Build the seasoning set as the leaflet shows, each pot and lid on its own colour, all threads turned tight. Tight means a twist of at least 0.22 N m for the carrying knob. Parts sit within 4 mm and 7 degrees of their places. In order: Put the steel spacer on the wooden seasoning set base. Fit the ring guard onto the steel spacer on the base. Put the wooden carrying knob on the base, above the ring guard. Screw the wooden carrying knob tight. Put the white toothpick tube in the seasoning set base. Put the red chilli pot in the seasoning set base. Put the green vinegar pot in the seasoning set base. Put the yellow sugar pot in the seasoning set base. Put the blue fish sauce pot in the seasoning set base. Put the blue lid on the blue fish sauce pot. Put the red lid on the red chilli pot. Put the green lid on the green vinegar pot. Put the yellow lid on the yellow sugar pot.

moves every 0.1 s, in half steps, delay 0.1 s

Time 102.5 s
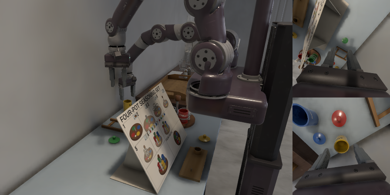C523 R468634555500600500427500431076e515534527 L469581456500600501400500503038e512477426

hold
R502514499
R500528500
R500532500
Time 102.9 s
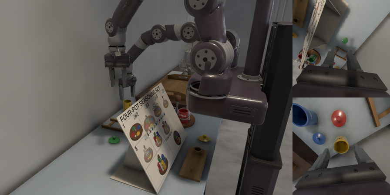C523 R468635555500600500427500431076e515535527 L469581456500600501400500503038e511477426

R502528499
R501520497
R501510497
R501504497
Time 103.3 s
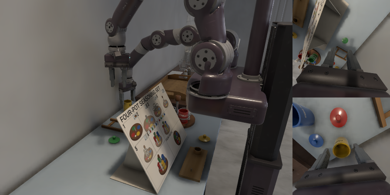C523 R467641555500600500427500431076e515542527 L469581456500600501400500503038e511477426

hold
hold
R502498499500500500473
hold
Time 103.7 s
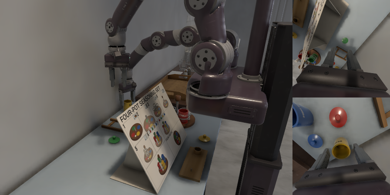C523 R467642555500600500427500431076e515542527 L469581456500600501400500503038e511477426

hold
hold
hold
R504498499501500502496
hold
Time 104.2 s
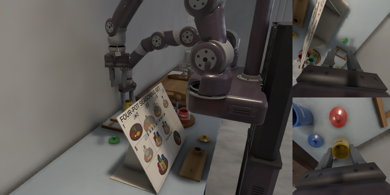C523 R467642555500600500427500431053e515543527 L469581456500600501400500503038e511477426

hold
R501498497
R501494497
R503470497
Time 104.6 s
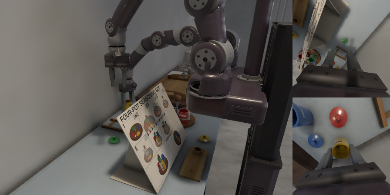C523 R467642555499600500427500431053e515542527 L469581456500600501400500503038e511477426

R508442498500502500500
R525418494499510498500
R545410490499520498500
R566420490500528500500
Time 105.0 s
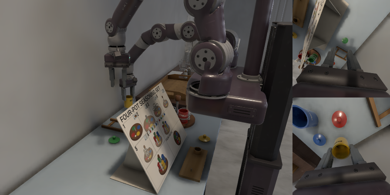C523 R469632554499600500425500434053e516530527 L469581456500600501400500503038e511477426

R583438491499534498500
R591456494499536498500
R594470498499538498500
R595480501499538498500
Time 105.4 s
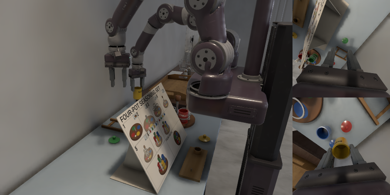C523 R485619553499600501412499453053e524509527 L469581456500600501400500503038e511477426

R594486504499538498500
R595492503499538498500
R595498503499538498500
R595502503499538498500
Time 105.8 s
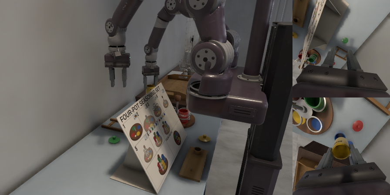C523 R505616553499600500402499479053e534499530 L469581456500600501400500503038e511477426

R595504501499538498500
R592506498500538500500
R592510494502538499500
R589512484501538497500
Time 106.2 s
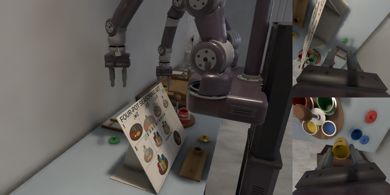C523 R525617554499600500400499507053e543496534 L469581456500600501400500503038e511477426

R586514473499538498500
R581518458500536500500
R577522444500536500500e517510520 Le498502501
R564522431499532498500
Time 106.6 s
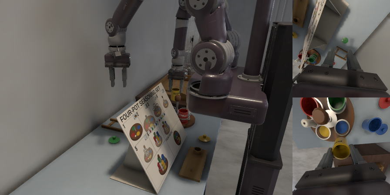C523 R543621549499600500406499534053e551496537 L469581456500600501400500503038e511477426

R547522429499526498500
R529520440500518500500
R516514457500510500500
R507506477
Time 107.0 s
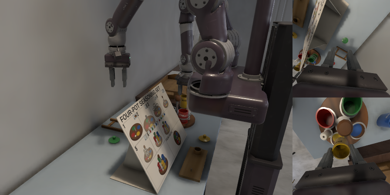C523 R554626535500600500415500552053e551500539 L469581456500600501400500503038e511477426

hold
hold
hold
R500506500
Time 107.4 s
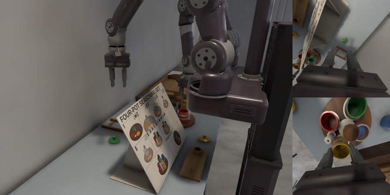C523 R554628532500600500415500553053e550501539 L469581456500600501400500503038e511477426

R500516500
R500522500
R501524497
R501528497
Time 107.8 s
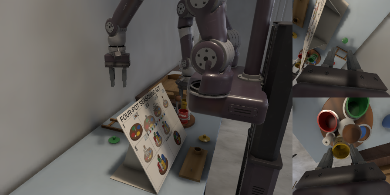C523 R554632533500600500415500553053e549505540 L469581456500600501400500503038e511477426

R501530497
R502522499
R501512497
R501504497
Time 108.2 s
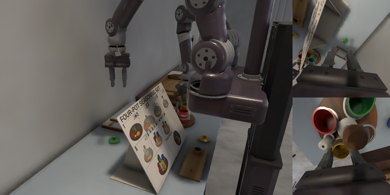C523 R554637533500600500415500553053e547512542 L469581456500600501400500503038e511477426

R501500497
hold
hold
R501498497500500500512
hold
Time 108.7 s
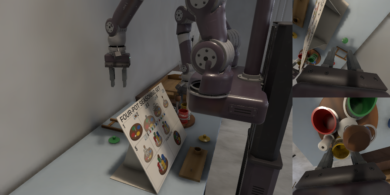C523 R554638533500600500415500553053e547512542 L469581456500600501400500503038e511477426

hold
hold
R502486499
R500462500
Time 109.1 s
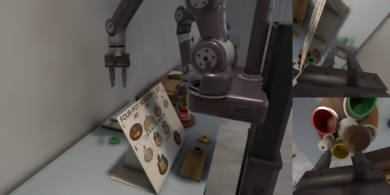C523 R554638532500600500415500553065e547512542 L469581456500600501400500503038e511477426

R494440502
R486426509500498500500
R469430520500494500511
R448448533500490500500
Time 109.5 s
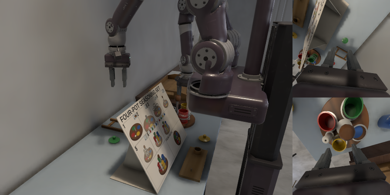C523 R552625534500600500415500552065e549500538 L469581456500600500400500503038e511477426

R427472542498488501500
R415492544498488501500
R412508540500486500500
R412520534500486500500
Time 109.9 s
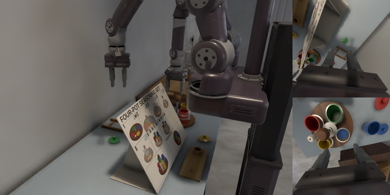C523 R536620543500600500411500545076e546494533 L469581456500600501400500503038e511477426

R410528528501486502500
R411534524501486502500
R416536518501488502500
R425538513501490502500
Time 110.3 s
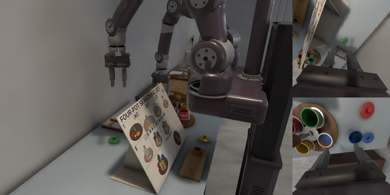C523 R517627549501600499406501535076e535503533 L469581456500600501400500503038e511477426

R439534507501492502500
R459528503501494502500
R477518501
R491506499501498504500
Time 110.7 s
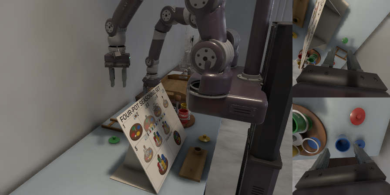C523 R505634551501600499405501530076e528513533 L469581456500600501400500503038e511477426

hold
hold
hold
R502514499
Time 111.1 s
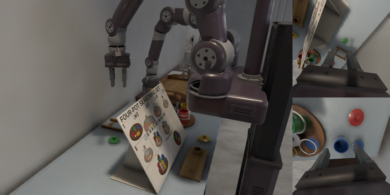C523 R504634551500600500404500529076e527514533 L469581456500600501400500503038e511477426

R501528497
R501532497
R501526497
R502518499
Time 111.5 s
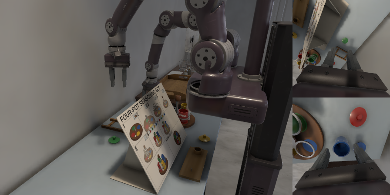C523 R504640551500600500404500529076e526518534 L469581456500600501400500503038e511477426

R501510497
R501504497
hold
hold
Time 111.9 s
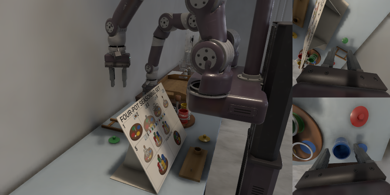C523 R504642551500600500404500529076e526521534 L469581456500600501400500503038e511477426

R502498499500500500473
hold
hold
hold
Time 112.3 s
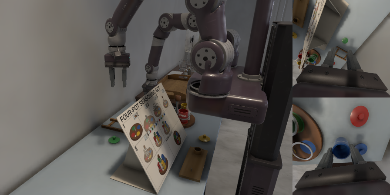C523 R504642551500600500404500529053e526521534 L469581456500600501400500503038e511477426

hold
R501498497502500499495
hold
R501498497500500500500
hold
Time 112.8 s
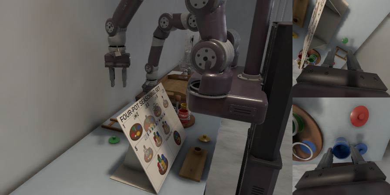C523 R504642551500600500404500529053e526521534 L469581456500600501400500503038e511477426

hold
R504472499
R508446498500498500500
R524428488500488500500
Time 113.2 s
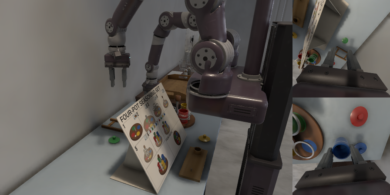C523 R504641551500600500404500529053e526519534 L469581456500600501400500503038e511477426

R544424480500478500500
R559438475500472500500
R568460470499466498500
R572478469499464498500
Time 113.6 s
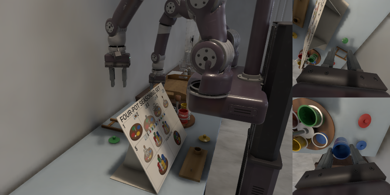C523 R514625547499600500401499513053e532504531 L469581456500600501400500503038e511477426

R572492469499464498500
R566504471499466498500
R559512475499472498500
R544518480500480500500e514514504 Le499500498
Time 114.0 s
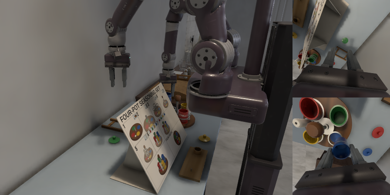C523 R529625541500600500401500487053e538499531 L469581456500600501400500503038e511477426

R527520487500486500500e508518506
R513510494e501512504
R503502497e499504503
Re501500497
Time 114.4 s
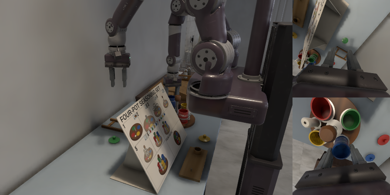C523 R534628539500600500402500478053e540502532 L469581456500600501400500503038e511477426

hold
L501498497
hold
hold
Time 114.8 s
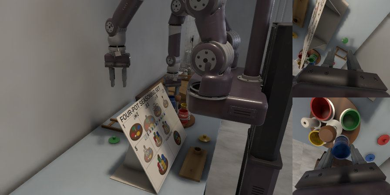C523 R534628539500600500402500478053e540502532 L469581456500600501400500503038e512478426

R499504498
R499512496e487514511 Le498500501
R499520496e481520514
R501526497e480526517 Le498502501
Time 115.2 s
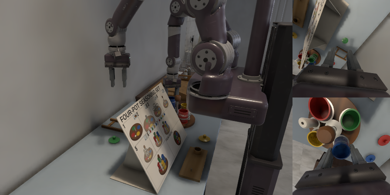C523 R533630538500600500402500479053e539504533 L469581456500600501400500503038e512478426

R502530499
R502528499
R501520497
R501512497
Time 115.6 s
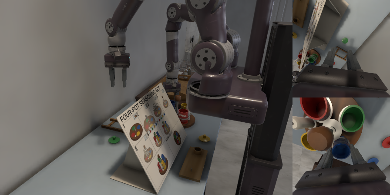C523 R533637539500600500402500478053e536510536 L469581456500600501400500503038e512478426

hold
hold
R501500497500500500511
hold
